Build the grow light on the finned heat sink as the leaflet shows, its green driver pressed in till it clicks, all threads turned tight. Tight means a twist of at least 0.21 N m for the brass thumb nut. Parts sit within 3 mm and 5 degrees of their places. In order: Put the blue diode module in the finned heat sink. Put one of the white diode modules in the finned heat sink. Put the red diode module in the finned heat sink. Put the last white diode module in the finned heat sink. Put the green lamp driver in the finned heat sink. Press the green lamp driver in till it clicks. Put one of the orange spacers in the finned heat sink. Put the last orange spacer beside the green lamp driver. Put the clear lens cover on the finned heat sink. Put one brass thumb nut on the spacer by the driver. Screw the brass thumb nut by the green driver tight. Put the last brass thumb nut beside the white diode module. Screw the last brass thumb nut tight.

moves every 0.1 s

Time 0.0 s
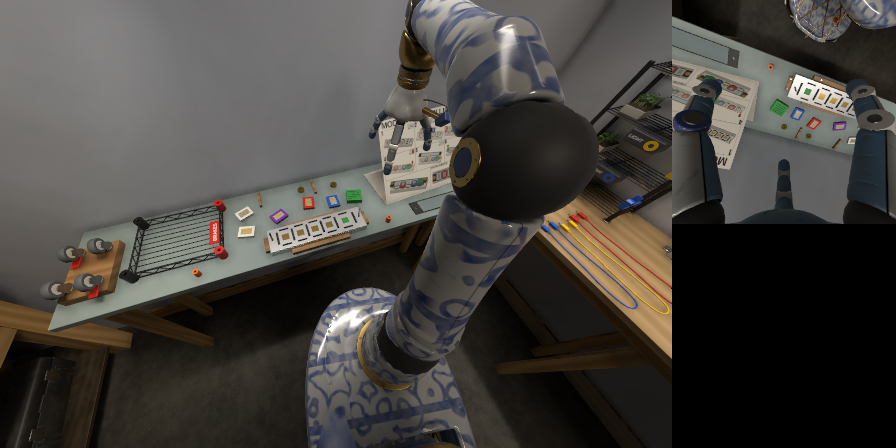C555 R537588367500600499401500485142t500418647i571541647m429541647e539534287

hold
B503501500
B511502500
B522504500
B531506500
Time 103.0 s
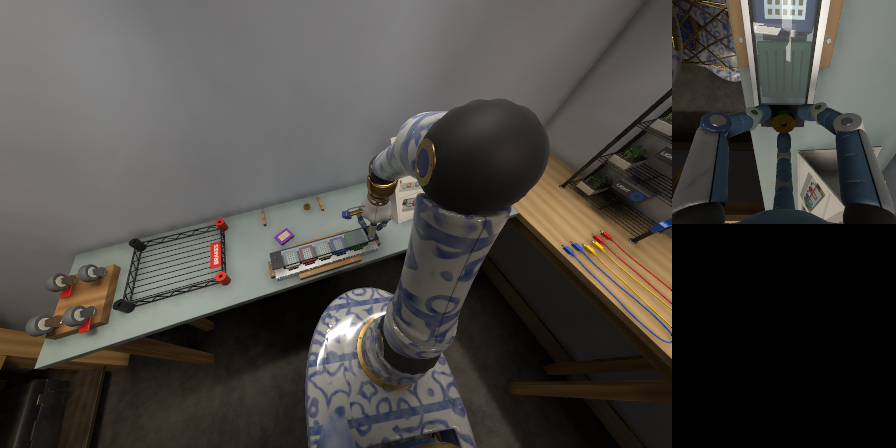C555 R529651349500600500509500600035t500474646i522513647m478513647e531534289

R500500500500445500500
R500500500500445500500
R500500500500446499500
R500499500500446499500
R500499500499446500500
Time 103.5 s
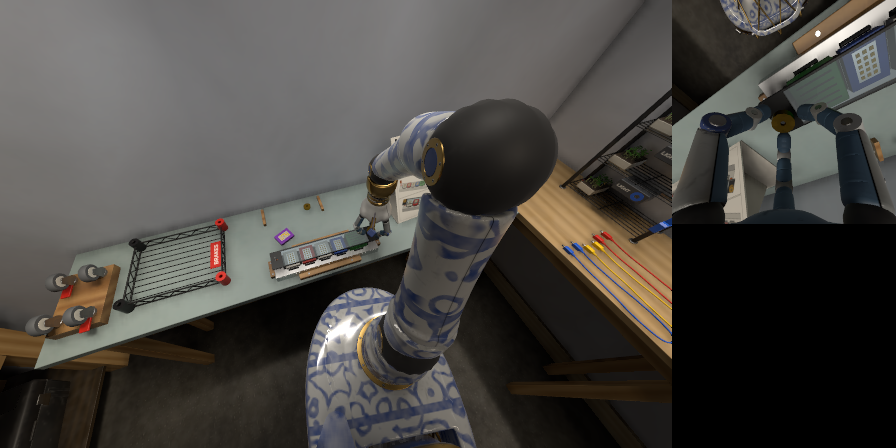C555 R529651349500600500422500562035t500474646i522513647m478513647e533534289

R501500500499446500500
R500500500500445500500
R500500500500445500500
R500500500500446500500
R500500500500446500500
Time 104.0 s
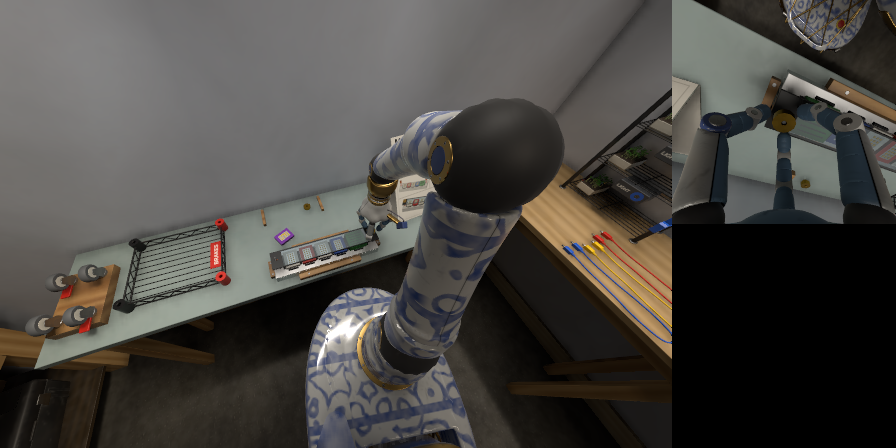C555 R529651349500600500405500469035t500474646i522513647m478513647e534534289

R500500500500445500500t500502500i498498500m503498500
R500500500500445500500t500504500i496497500m505497500
R500500500500448500500i496497500
R500500500501462500500t500504501i496498500m504498500
R500500500501478500500t500501500i497499499m503498499
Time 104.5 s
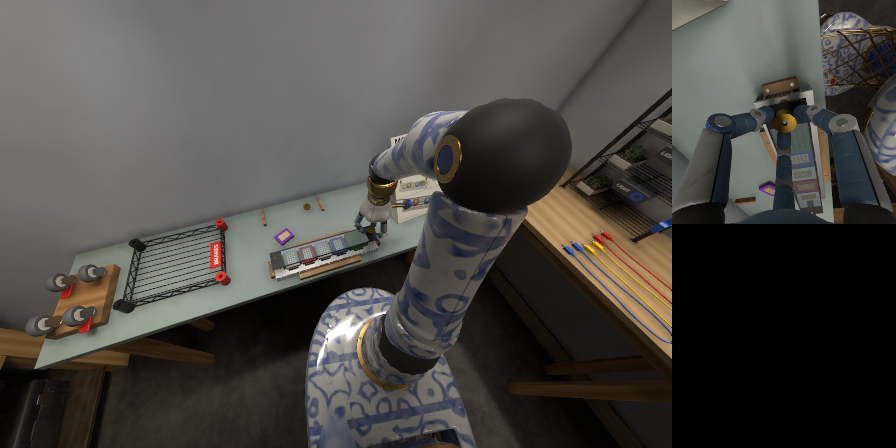C555 R529651349500600500457500410027t500478646i519511647m482510647e536534289

R500500500500491500500t500504498i493496496m507496496
Rt500508496i488492494m512493494
R500500500500500500500t500510496i486491493m514493493
Rt500507497i490493495m511495495
R500499500500501500500
R501499500500508500500
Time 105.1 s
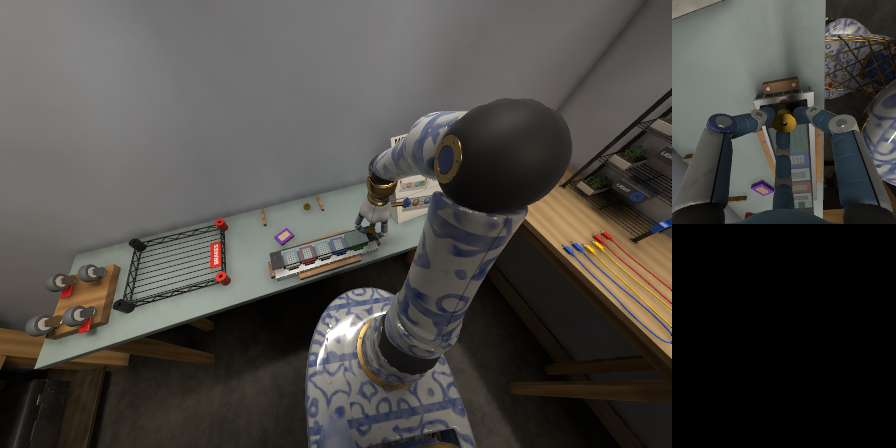C555 R529651349500600500463500407023t500480646i517510646m484508646e536534289

R501499500500518500500
R500499500500534500500
R500499500500548500500t500508497i488494494m511493494
R501499500500555500500t500509496i485494493m512492493
R500499500500557500500t500510495i484493492m514491492
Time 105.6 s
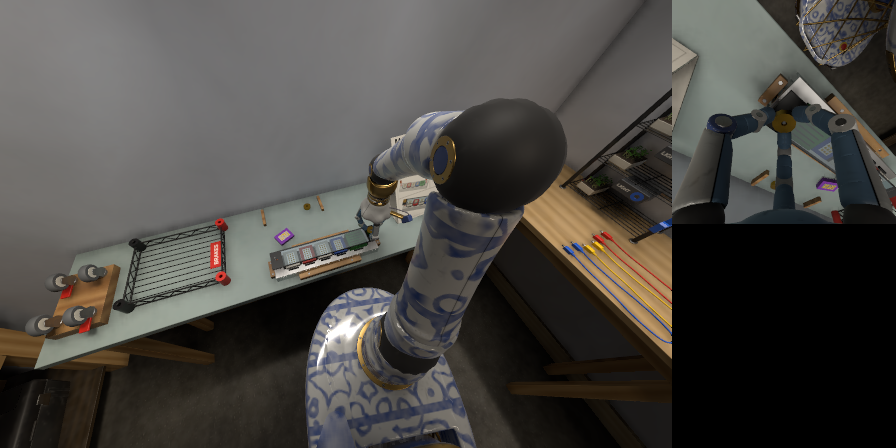C555 R529651349500600500410500457022t500480646i517509646m484509646e535534289

R500499500500557500500
R500499500500556500500i484493492m514491492
R500499500500556500500i484494492
R500499499500557500500
R500499499500557500500
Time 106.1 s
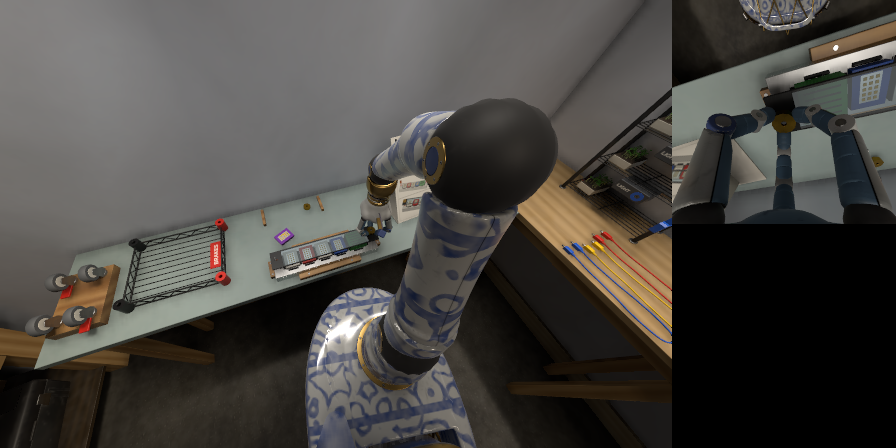C555 R529651349500600500417500556022t500480645i517509646m484509646e533534289

R500499500500556501500
R500499500500556501500
R500499500500556500500
R500499500500556500500
R500499500500557500500t500510496m514490492
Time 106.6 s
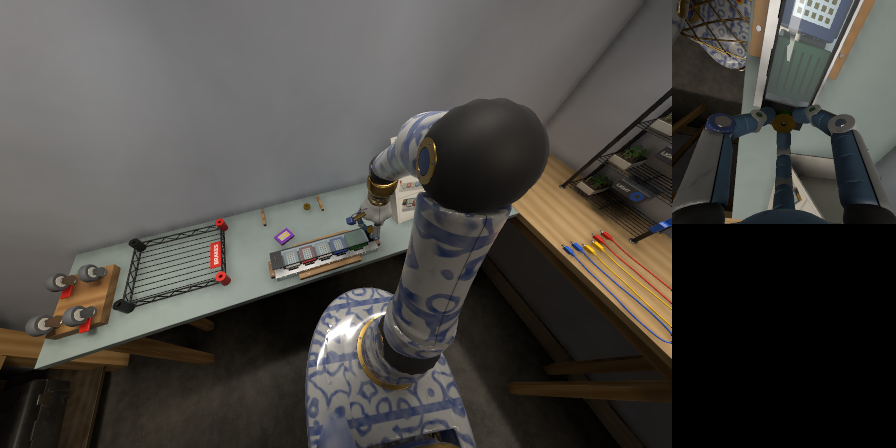C555 R529651349500600500504500600022t500480645i517509646m484509646e532534289

R499499500500557500500
R499499500500556500500
R500499500501556500500
R500499500501557500500
R499499500501557500500
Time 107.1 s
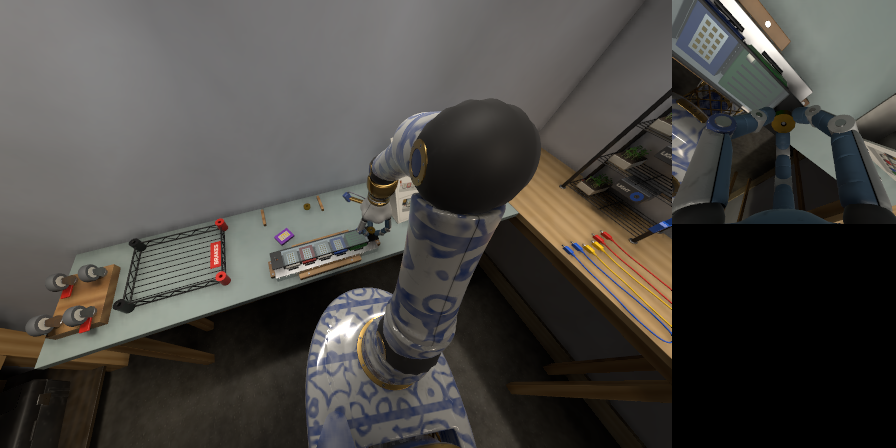C555 R529651349500600500588500548022t500480646i516510646m483508646e530534289

R499499500500556500500
R500498500500556500500
R500499500500556500500
R500499500501556500500
R500498501501557500500
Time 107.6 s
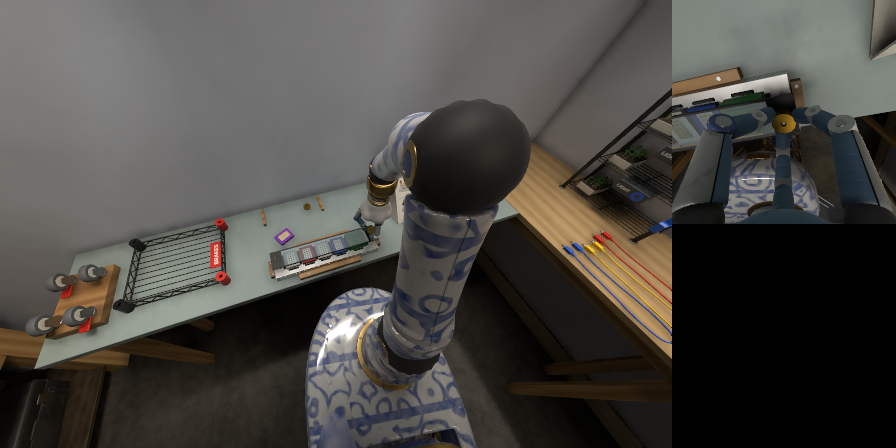C555 R529651349500600500587500451022t500480646i516510646m483508646e528534289

R500498501501557500500
R500499501500553500500
R500499500500539500500
R500499500500523500500
R500498500500510500500t500508496i488495494m513493493
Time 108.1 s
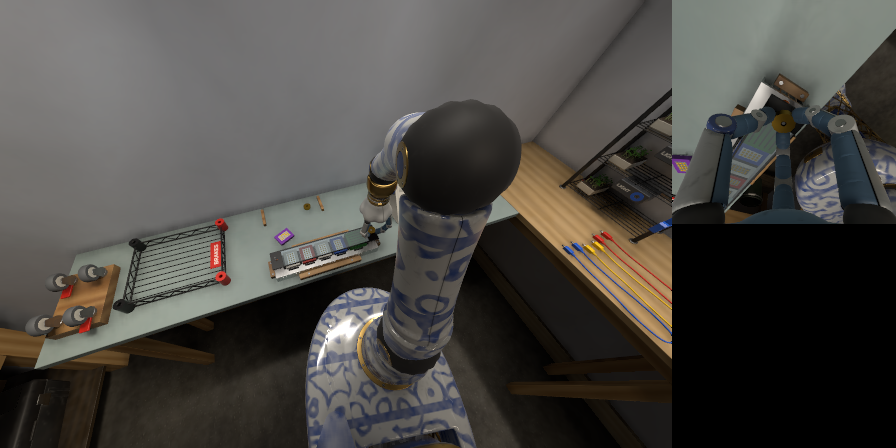C555 R529651349500600500535500406022t500480646i516510646m483508646e527534289

Rt500506498i490497496m510494495
hold
Ri490496496
R501499500t500507497
hold
R500499500500498500500t500503499i495498498m505497498
R500499500500494500500t500500501i501500500m501500500
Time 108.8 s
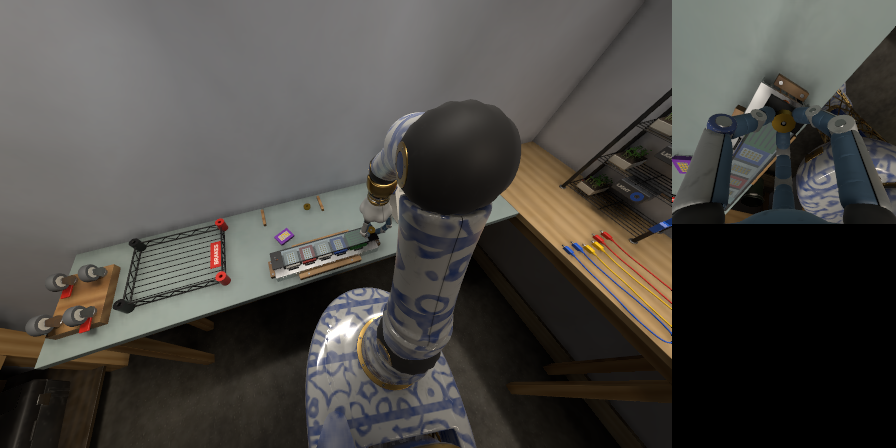C555 R529651349500600500535500406023t500480646i516510646m483508646e527534289

R500499500500486500500t500499500i501501500m499501500
R500499500500476500500t500498500i501501500m499501500
R500500500500464500500t500498499i502501499m499501499
R500500500500454500500t500497500m498501500
R500500500500449500500t500498500i503501500m498502500
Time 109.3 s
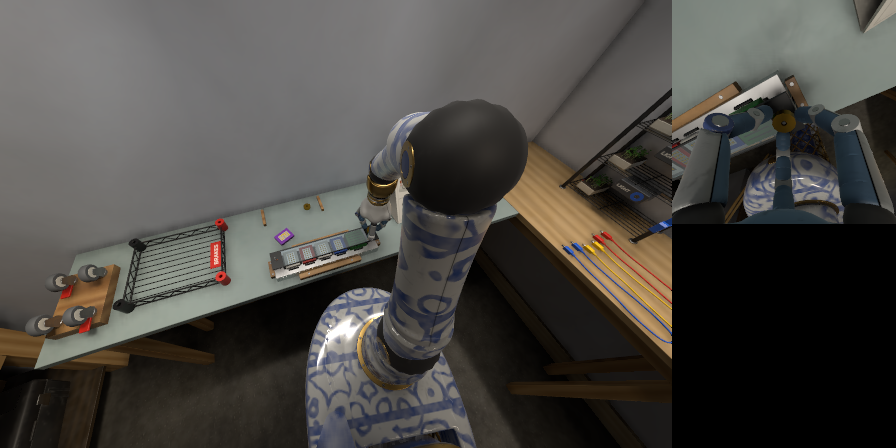C555 R529651349500600500577500436029t500477646i519512646m481510646e528534289

R500500500500447500500m497502500
R500500500500446500500t500499500i502501501m497502500
R500500500500446500500t500499500i502500500m498502500
R500499500500446500500t500499500i502500500
R500499500500446500500t500499500
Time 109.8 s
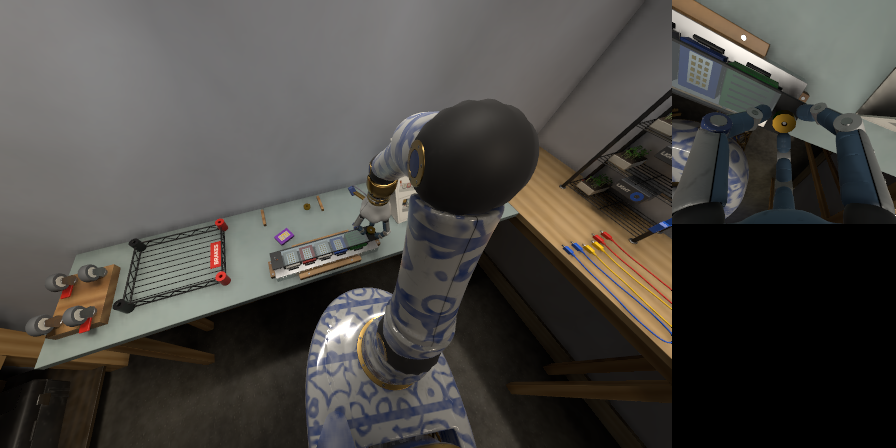C555 R529651349500600500593500537035t500475646i522513646m478513646e530534289

R500500500500446500500
R500500500499446499500
R500500500499446499500
R500500500500446500500
R500500500500446500500
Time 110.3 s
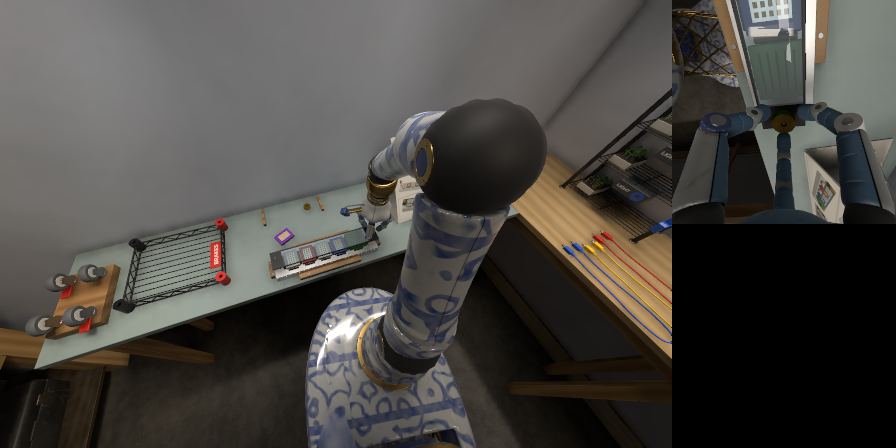C555 R529651349500600500530500595035t500474646i523513646m478513647e531534289

R500500500500446500500
R500500500499446500500
R500500500499446500500
R500500500500446500500
R500500500500446500500
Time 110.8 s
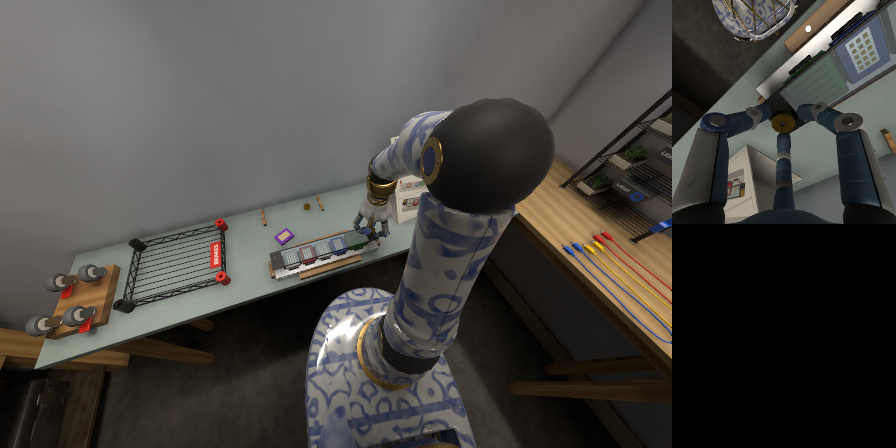C555 R529651349500600500430500571036t500474646i523513646m478513647e533534289

R500499500500446500500
R500499500500446500500
R500500500500446500500
R500500500500446500500
R500500500500446500500
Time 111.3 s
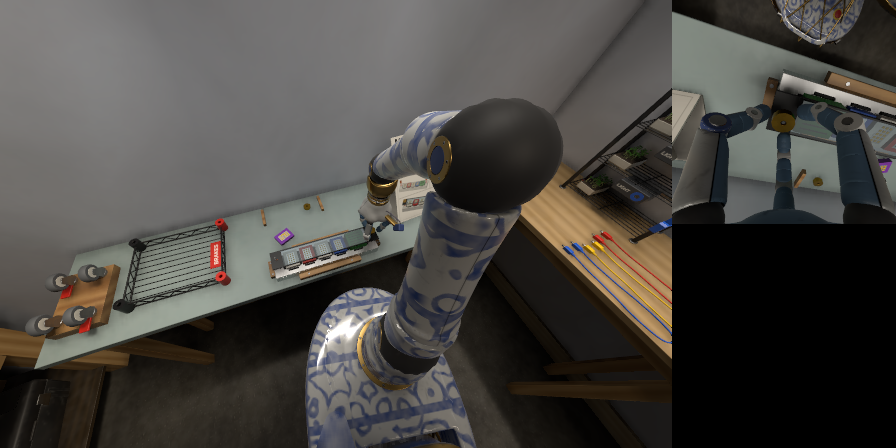C555 R529651349500600500402500481036t500474646i523513646m478513647e534534289

R500500500500446500500
R500500500500446499500t500504500i496498500m504498500
R500500500500446500500
R500500500500454500500t500504500m504498500
R500500500501470500500t500504500i496498500m504498500
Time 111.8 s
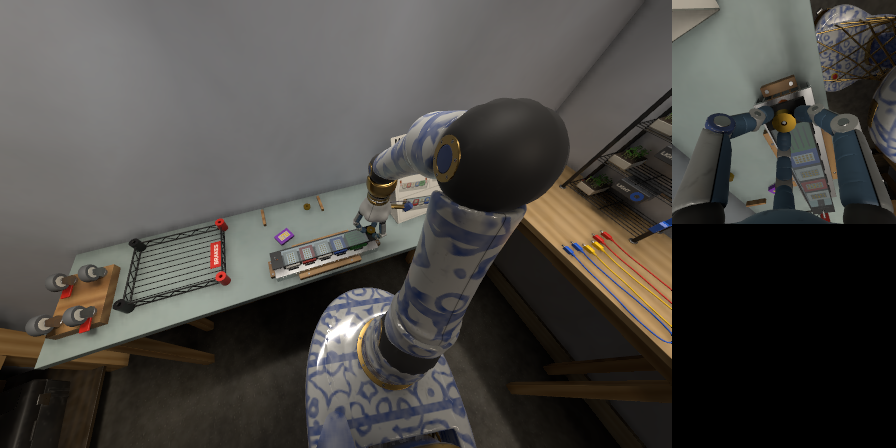C555 R529651349500600500453500412028t500478646i519511646m481511647e536534290

R500500500501485500500t500503499i496498499m504498498
Rt500507497i491495496m509495496
R500500500500499500500
Rt500507497i491494495m509495496
R500499500t500507497i491494495
hold
hold
R500498500
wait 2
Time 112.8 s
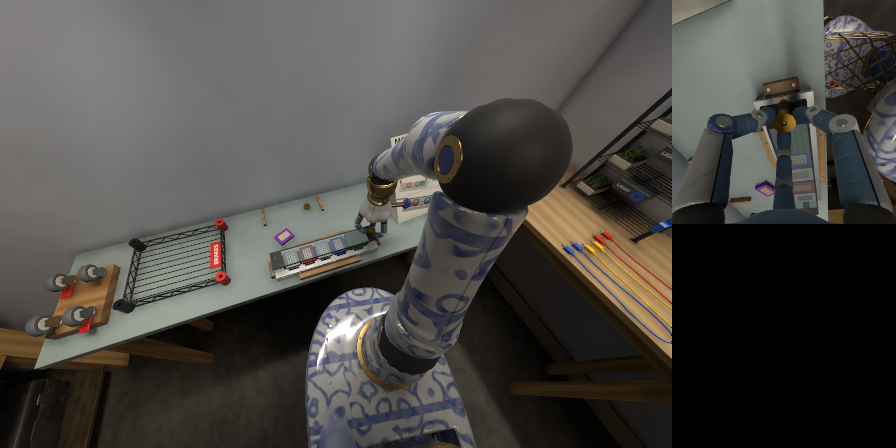C555 R529651349500600500461500408023t500480646i517510646m484509646e536534289

R500498500500508500500t500509496i489492494m511493494
R500498500500519500500t500510495i487491493m513492493
R500499500500535500500t500511495i486492493
R500499500500548500500
R500498500500554500500
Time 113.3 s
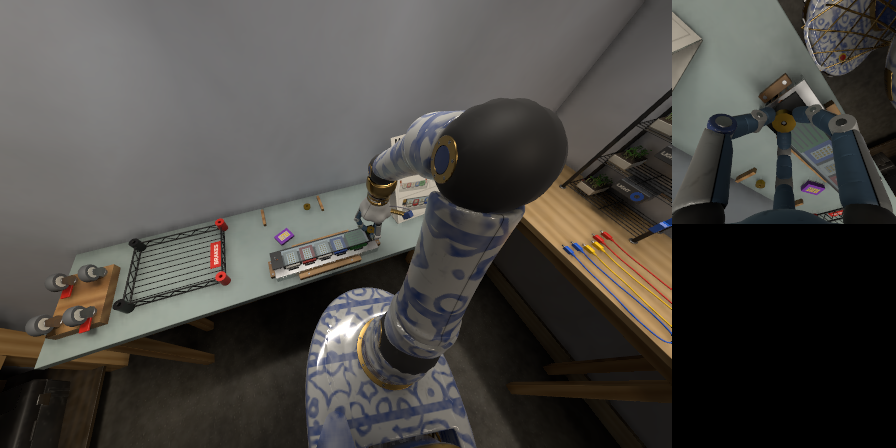C555 R529651349500600500418500443022t500481646i517510646m485509646e535534289

R500498500500556500500
R500498499500556501500
R500499499500556501500
R500499499500556500500
R500498500500556500500
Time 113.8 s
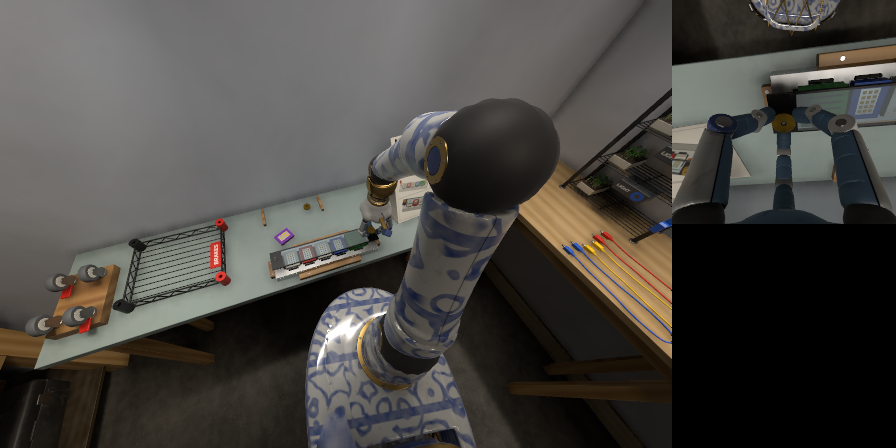C555 R529651349500600500408500540022t500480646i517510646m484509646e534534289

R500498500500556500500
R500498500500556500500
R500498500500556501500
R499498500500556501500
R499498499500556500500
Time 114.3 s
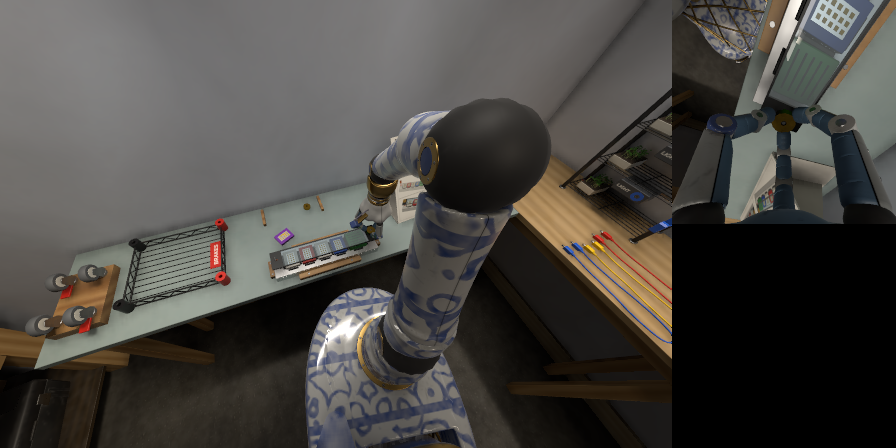C555 R529651349500600500486500599022t500480646i517510646m484509646e532534289

R499498499500556500500
R500498500501556500500
R500498500501556500500
R500498500500556500500
R500498500500556500500
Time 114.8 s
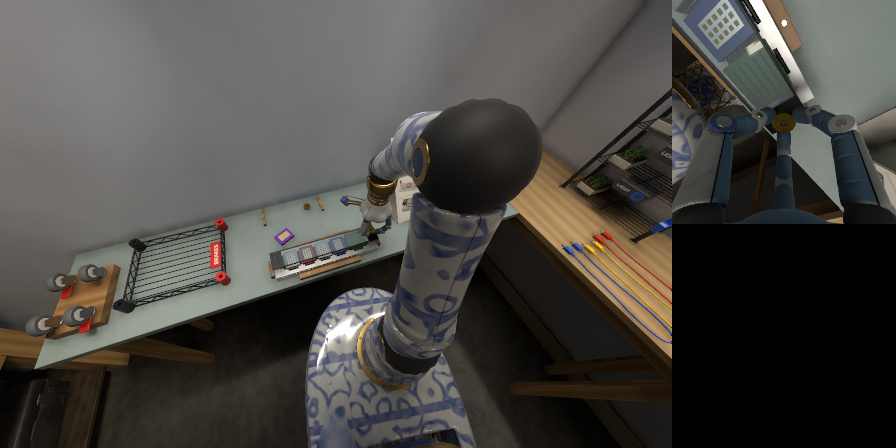C555 R529651349500600500570500572022t500481646i517510646m484509646e530534289

R499498500500556500500
R499498500501556500500
R500498500501556500500
R500498500501556500500
R500498500500556500500
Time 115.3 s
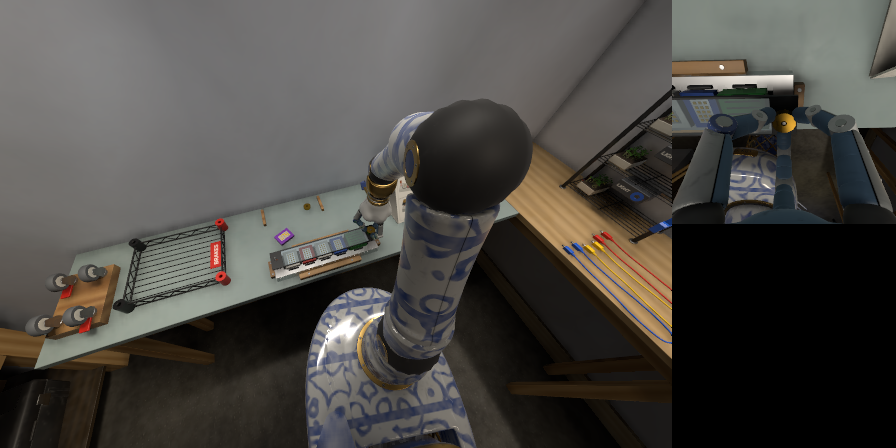C555 R529651349500600500598500478022t500481646i517510646m484509646e529534289

R500498500500556500500
R500498500501555500500
R500498500501553500500
R501498500501539500500
R501498500500523500500
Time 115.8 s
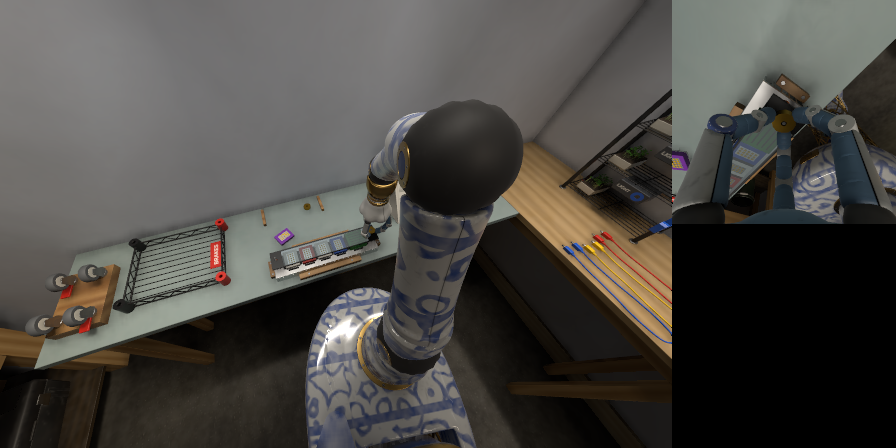C555 R529651349500600500539500408022t500481646i517510646m484509646e527534289

R500498500500510500500
Rt500509496i490492494m511493494
Rt500507497i492493495m508494495
R501498500
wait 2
R500498500500496500500t500504499i496497498m505497498
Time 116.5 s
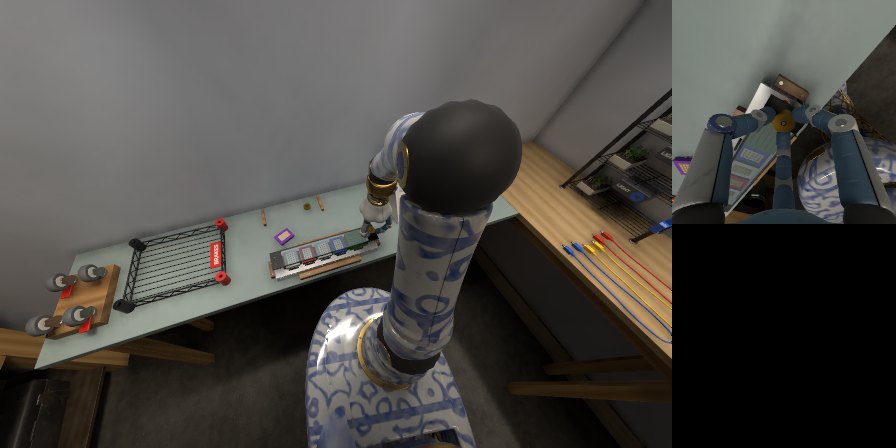C555 R529651349500600500535500406023t500480646i517510646m483509646e527534289

R500497500500490500500t500501500i500500501m501500500
R501497501500481500500t500499500i501500500m499501500
R500498500500470500500t500498500i502501500m499501500
R500500500500458500500t500498499m499501499
R500500500500449500500t500497500i503501500m499501500
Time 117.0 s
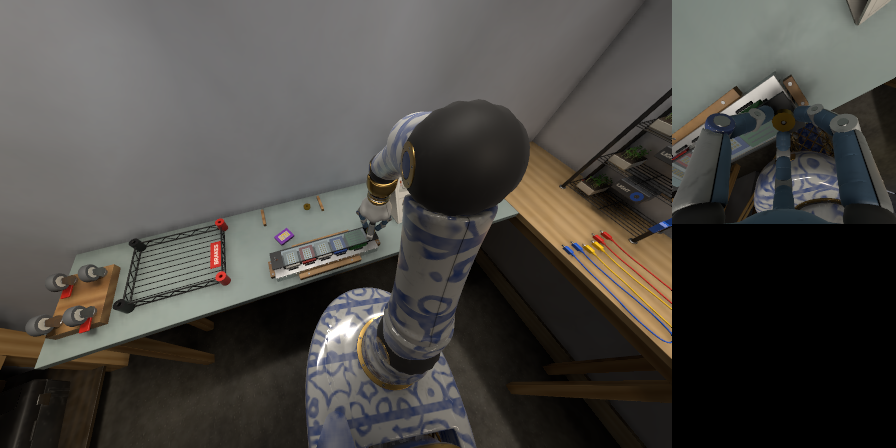C555 R529650349500600500571500429027t500478646i519511646m481510646e528534289

R500500500499445500500m498502500
R500500500499444500500t500499500m499501500
R500500500500444500500t500499500i501501500m498502500
R500500500500445500500t500499500i501501500
R500500499500445500500t500498500i501501500
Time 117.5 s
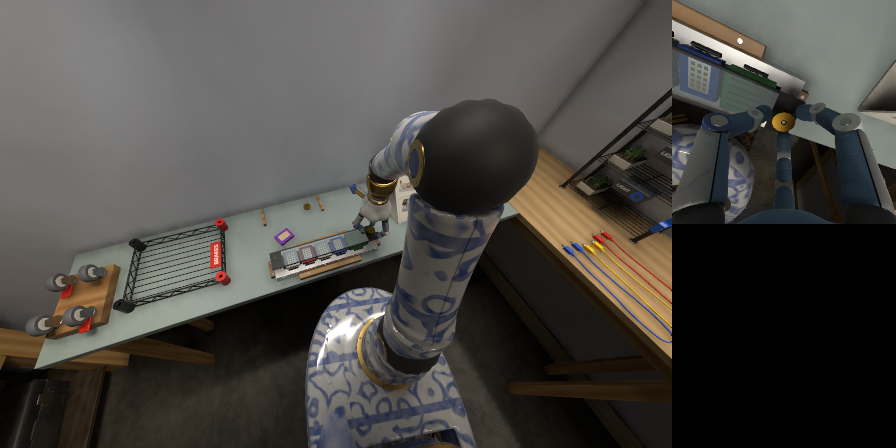C555 R529650349500600500595500531033t500476646i521512646m479512646e529534289

R500500500500444500500m499501500
R500500500500444500500
R500500500500444500500i501501500
R500500500500444500500
R500499500500444500500
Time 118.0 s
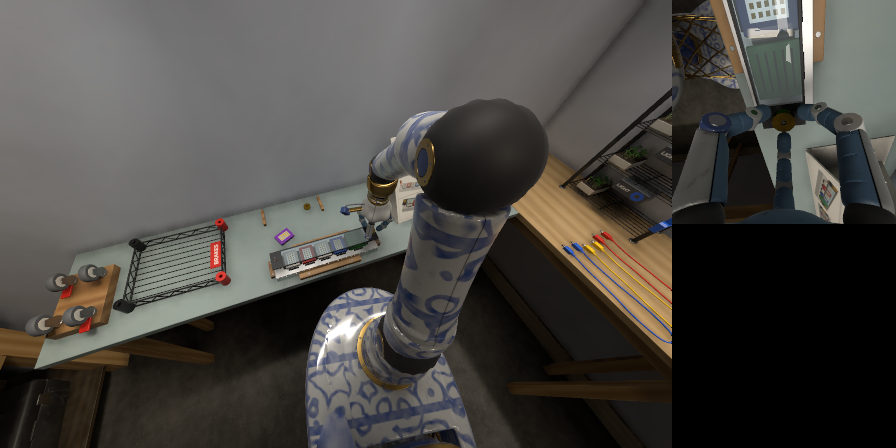C555 R529651349500600500533500594035t500474646i522513646m478513646e531534289

R500499500499445499500
R500500500500445499500
R500500500500444500500
R500500500500444500500
R500500500499444500500
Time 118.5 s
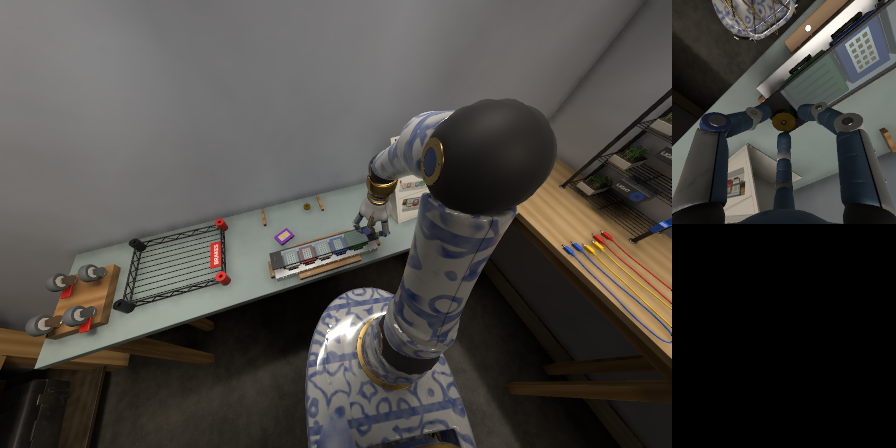C555 R529651349500600500430500571036t500474646i523513646m478513646e533534289

R500500500499445500500
R500500500500445500500
R500500500501444500500
R500499500500444500500
R500499500500444499500
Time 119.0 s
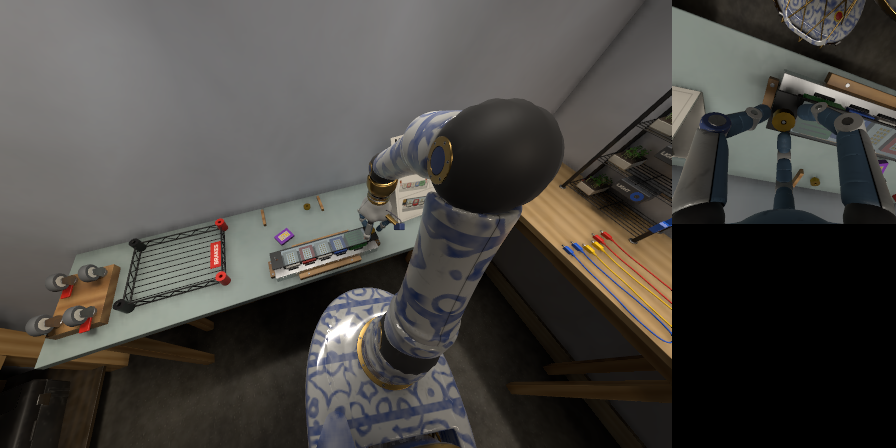C555 R529650349500600500402500478036t500474646i523513646m478513646e534534289

R500500500500444500500
R500501500500444500500t500501500i498499500m501499500
R500501500500445500500t500504500i496498500m503498500
R500501500500447500500
R500500500500461500500t500504500i496498500m503498500
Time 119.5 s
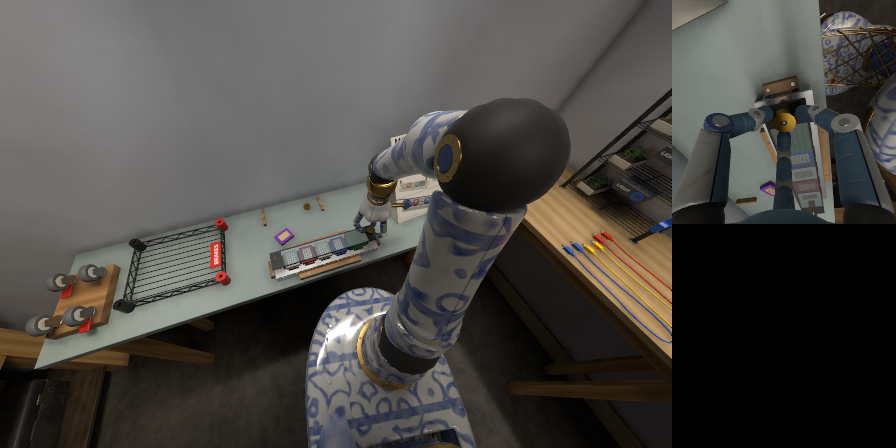C555 R529651349500600499463499407029t500478646i520511646m480511646e536534290

R500500500500478500500t500504500i496498500m503498500
R500500500501491500500t500499500i500499500m500500501
R500500500501497500500t500507497i490494495m509495496
Rt500512495i484490491m515491492
R500500500t500509496i487492493m512493493
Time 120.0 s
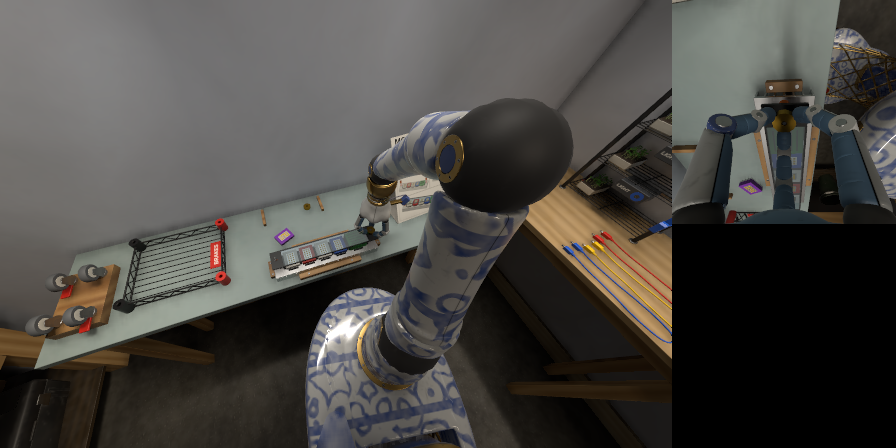C555 R529651349500600500476500403022t500481645i517510646m484510645e536534289

R500500500500502500500t500511495i484491491m515491492
R500499500500509500500t500513494i481489489m517490490
R500499500499518500500
R500500500500532500500
R500500500500545500500
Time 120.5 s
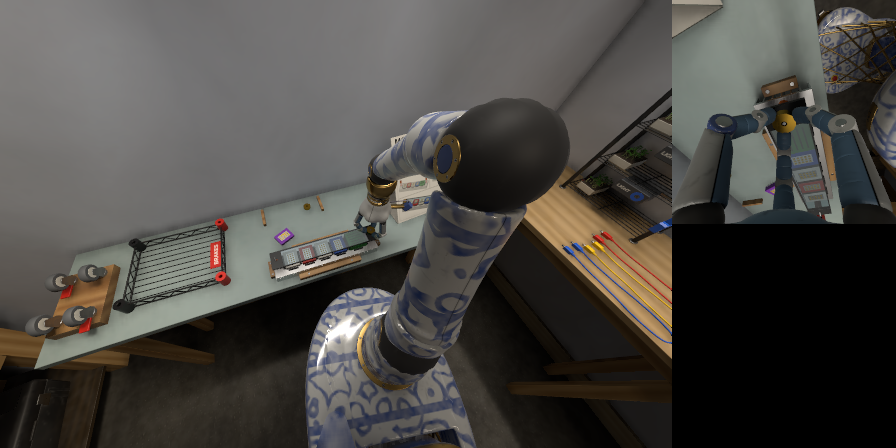C555 R529651349500600500452500413022t500481645i517510645m484509645e536534290

R500499500500552500500t500514493i480489488m518490489
R500499500500553500500t500517491i478488486m521488487
R500499500500553500500t500519490i476486484m523487485
R500499500500553501500i474485483m524486484
R500499500500553501500
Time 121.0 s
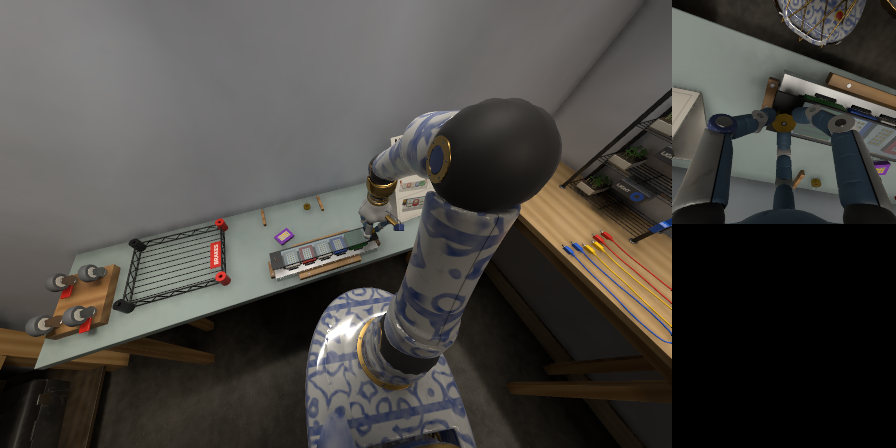C555 R529651349500600500400500498021t500481645i516509645m484509645e534534289

R500499500500552500500t500519489
R500499500500552500500
R500499500500553500500
R500499500500553500500
R500499500500553500500
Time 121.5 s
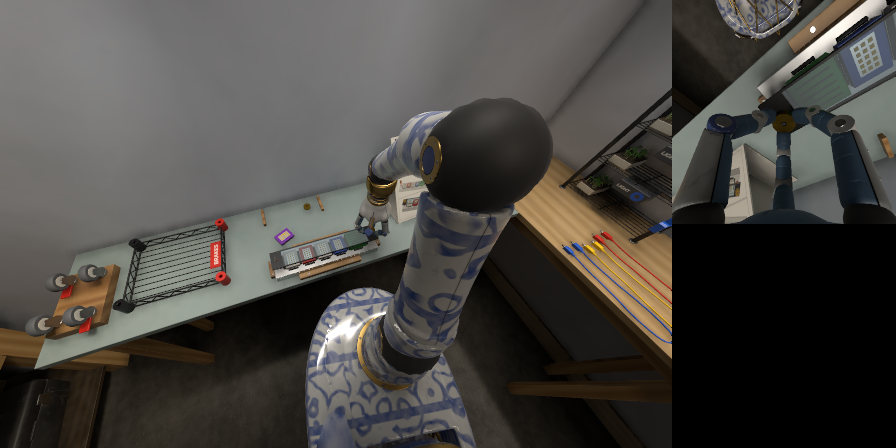C555 R529651349500600500441500581021t500481645i516510645m484509645e533534290

R500499500500553500500
R500499500500553500500
R500499500501552500500
R500499500501552500500
R500499500500553501500
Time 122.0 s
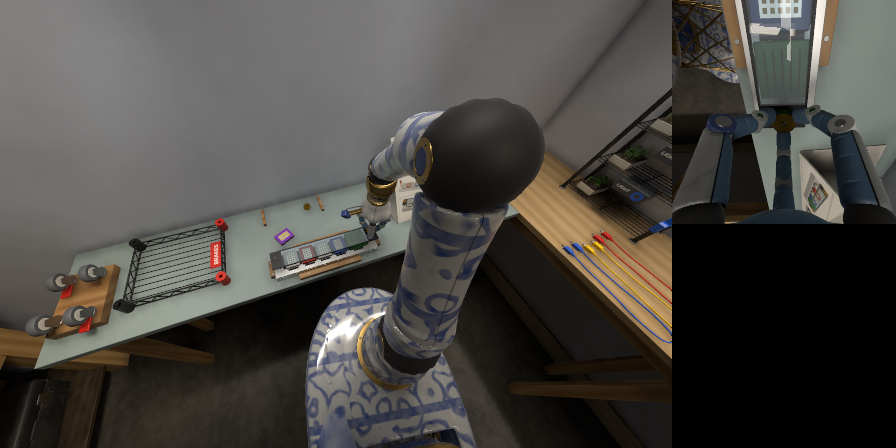C555 R529651349500600500522500597021t500481645i516510645m484509645e531534289

R500499500500552501500
R500499500500546500500
R500499500500540500500t500517492i478487486m522488487
R500499500500538500500t500513494i483490490m516491491
R500499500501537500500m516490491
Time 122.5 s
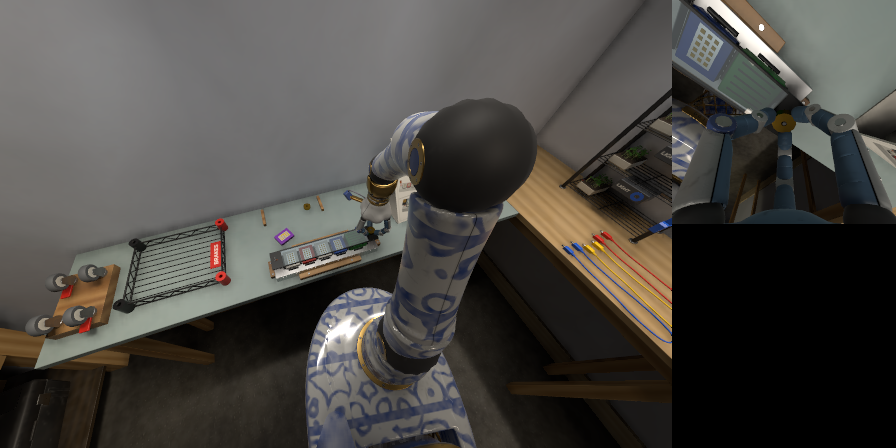C555 R529651349500600500590500545022t500481645i517508646m485510645e530534290

R500499500501537500500t500514493i480491489m517489490
R500499500500537500500t500517491i476490486m519486487
R500499500500537500500t500519490i473490484m520483485
R500499499500536500500m520481485
R500499499500536500500t500517491i475494486m517481487
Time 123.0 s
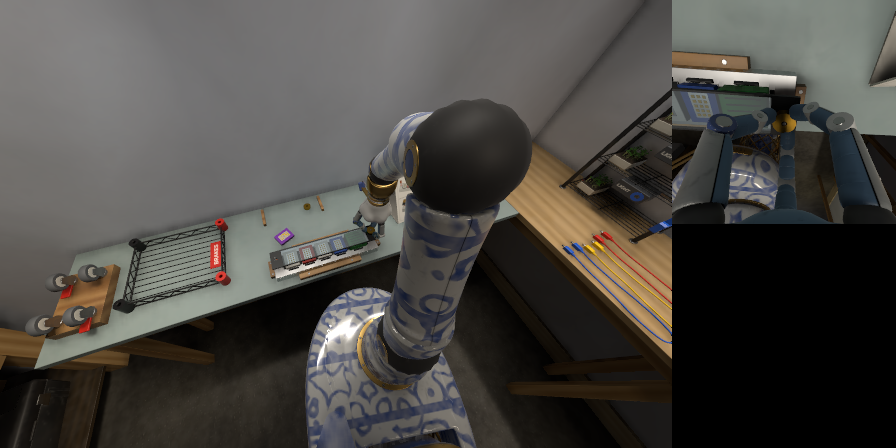C555 R529651349500600500598500480021t500482645i518505645m487513645e529534289

R501499499500537500500t500519490i472494484m518479485
R501499500500537500500i470494483m518478485
R501499500500536500500i470495483
R500499500500528500500i470496483m517476484
R499499499500519500500i472498484m517474483
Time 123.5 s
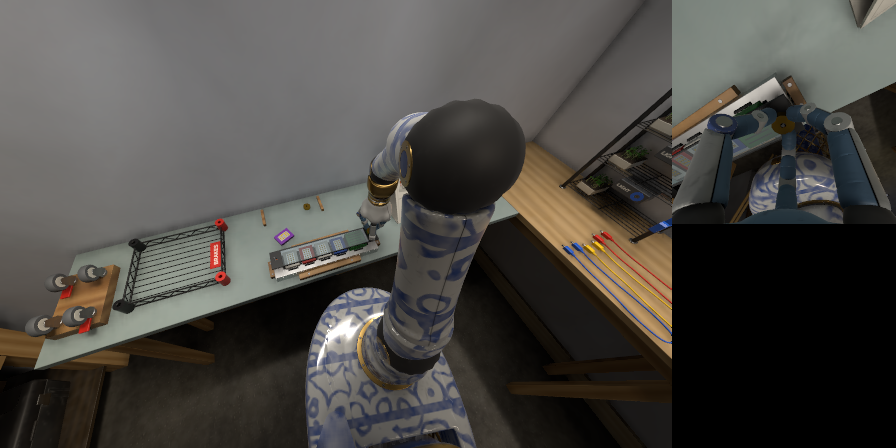C555 R529651349500600500571500430020t500482645i516503644m487515645e527534289

Ri473500485m516472483
R499499499500503500500i472502486m515470483
hold
Rt501519489i472503485m515468482
Rt501515492i478500489m513476487
Rt500505498i493500497m505493497
Rt500499500i501500500m499500500
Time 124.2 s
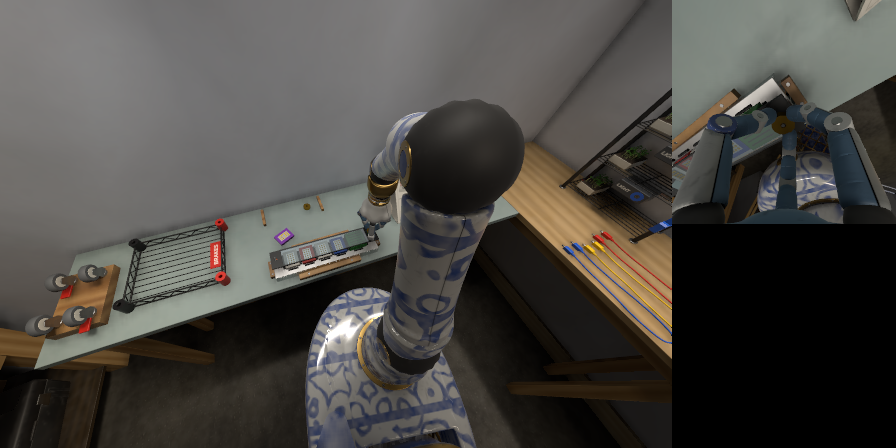C555 R529651349500600500568500426021t500482645i516502644m488516645e527534289

Rt500499500i501501500m499500500
R499499499t500498500i500502500m497500500
Rt500498500i500502500m497500500
Rt500497500i500502500m497500500
Rt500499500i500502499
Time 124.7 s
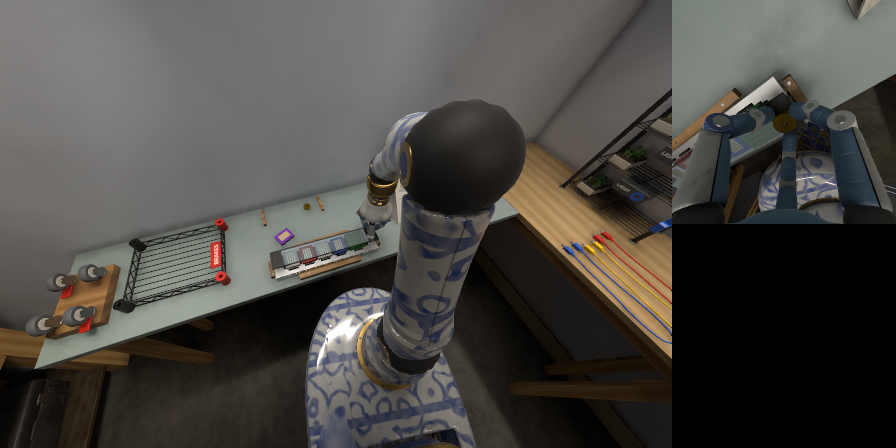C555 R529651349500600500568500426028t500478645i520504645m484517645e527534289

Ri499502499
Ri499502499
hold
R500500500500499500500
R500499500500497500500
R500499500500488500500i498500500
R500499500500476500500
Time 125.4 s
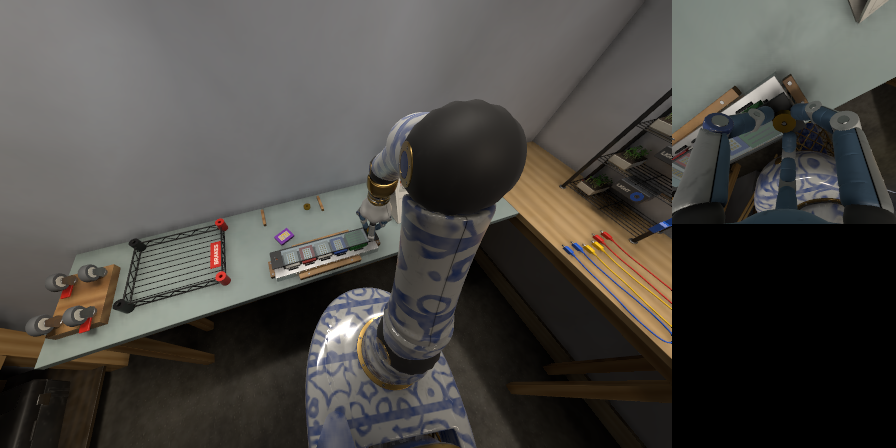C555 R529651349500600500573500432028t500478645i520506644m484518645e528534289

R500499500500463500500
R500499500500454500500
R500500500500449500500i499499500
R500500500500448500500
R500500499500448500500i499498500
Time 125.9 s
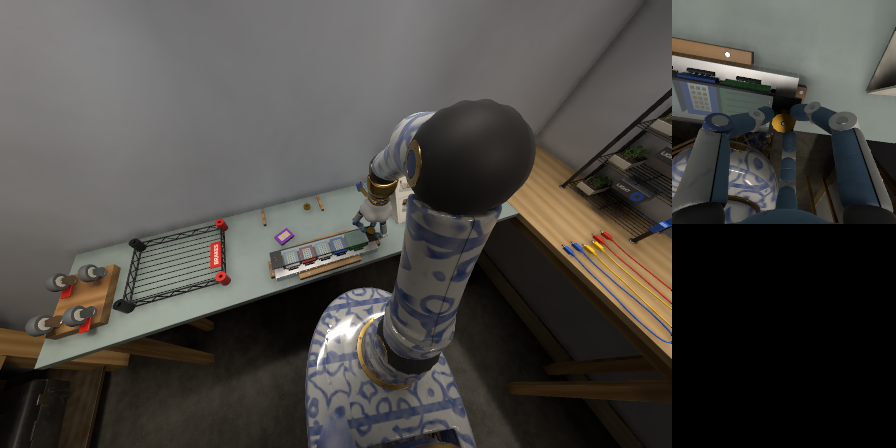C555 R529651349500600500600500506028t500478645i519506645m484518645e529534289

R500500499500448500500i500498499
R500500500500448500500
R500500500500448499500
R500500500500448499500
R500500500499448500500
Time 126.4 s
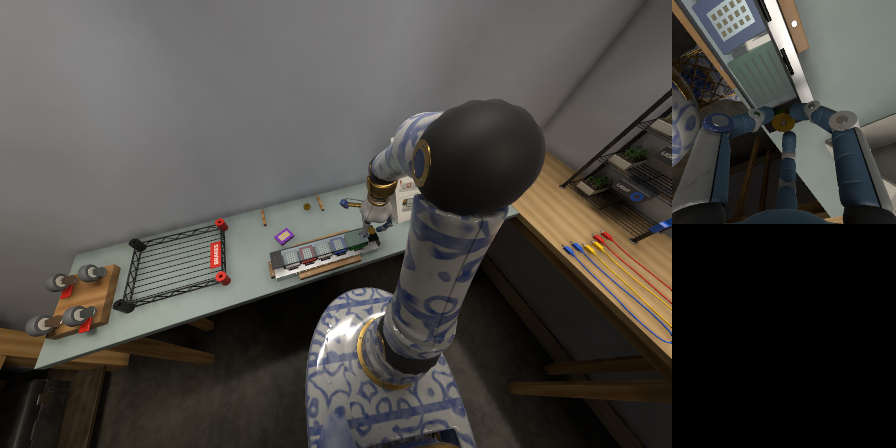C555 R529651349500600500561500579028t500478645i520504644m484518645e531534288

R500500500499448500500
R500500500500447500500
R500499500500448500500
R500499500500448500500
R500500500500448500500i499500500
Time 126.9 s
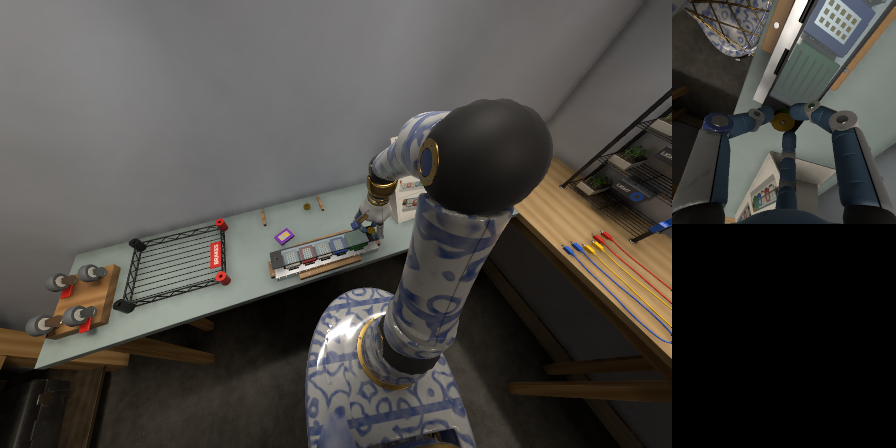C555 R529651349500600500463500593028t500478645i520504644m484518645e532534289

R500500500500448500500
R500500500500448500500i500500501
R500500500500449499500
R500500500500455499500
R500498500500463500500t500499500i502502500m498501500
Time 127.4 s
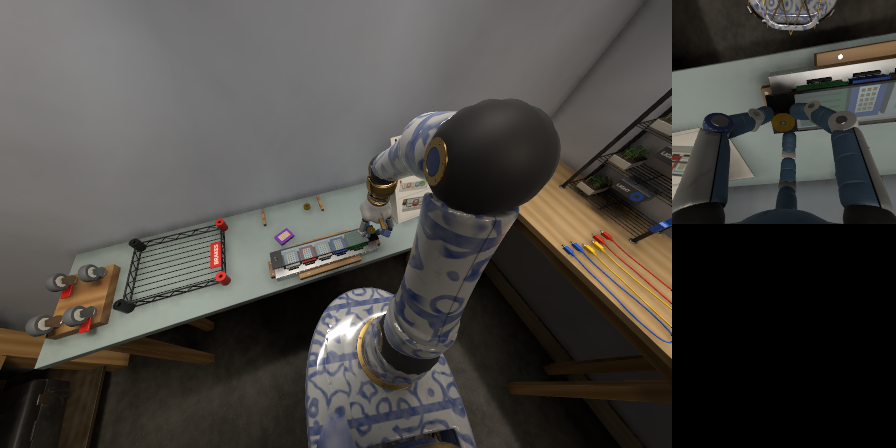C555 R529651349500600500404500527028t500478645i520505645m484518645e533534289

R500489501500478500500t500495501i505506501m494499501
R497480502500491500500t500494501i505508501m493498501
R487481508500494500500
R477488516500490500500i502504501m496498501
R468499522499485500500i501502501
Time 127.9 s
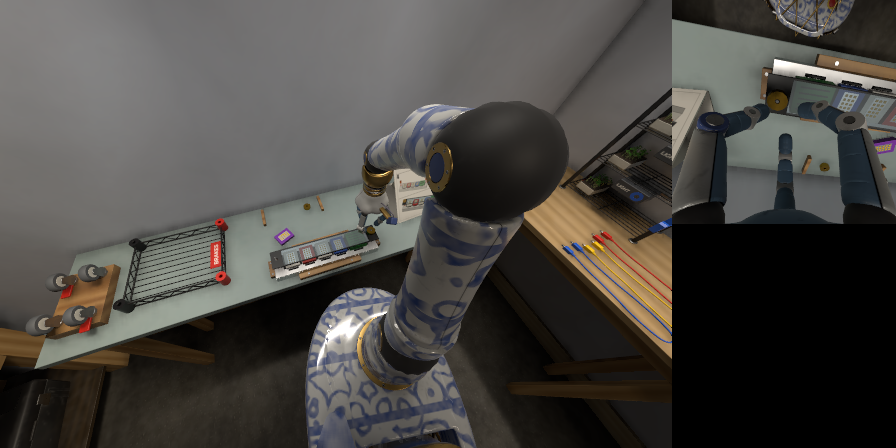C555 R524644352500600500400500501040t500472646i525513646m477515646e533534287

R464507524500483500500t500499500
R462511526500482500500i500501500e488511531
R461511526500482501500e486513531
R461512526500481501500
R461512526501481501500
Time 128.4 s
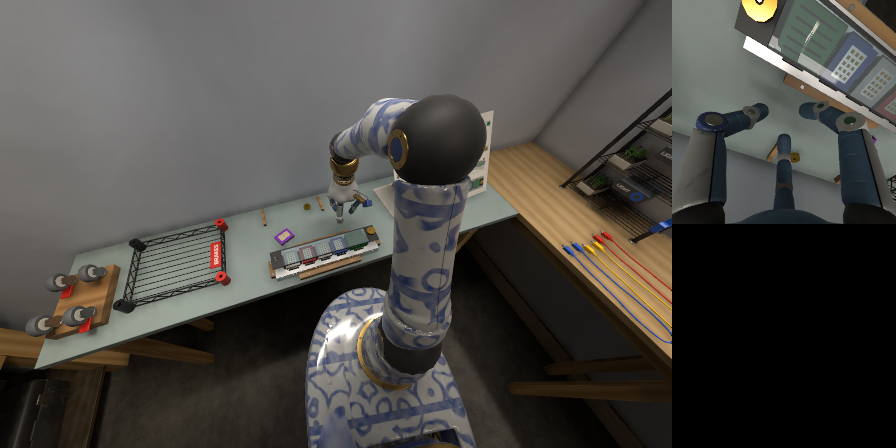C555 R504649366500600499405500468041t500471646i525514646m475515647e527540304

R461511526501482500500
R461511525501482500500
R462512526501482501500
R463512526501482501500
R464511524501483501500
